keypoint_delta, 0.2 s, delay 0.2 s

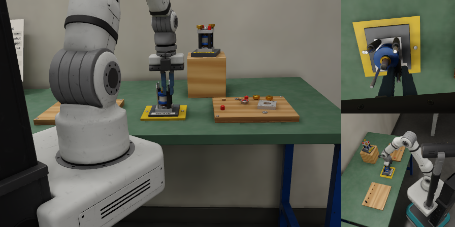R -21 293 1085, 0 100 0, 100 0 -9, 12. Base. Camera 383, -1 33 95, 100 4 0

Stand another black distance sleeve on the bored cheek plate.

R500500500486501503516501500 B500500500
